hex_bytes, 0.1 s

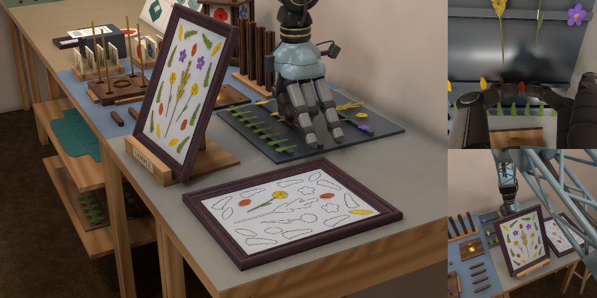R 124 534 1210, 0 100 -1, 39 -1 -92, 9, tips 0 -18 158, 30 118 163, 0 14 160, -30 121 160. Camera 560, -2 44 90, 100 4 0

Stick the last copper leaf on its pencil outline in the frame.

7CA8507B980080080EF42800800800800800800800800800800800800
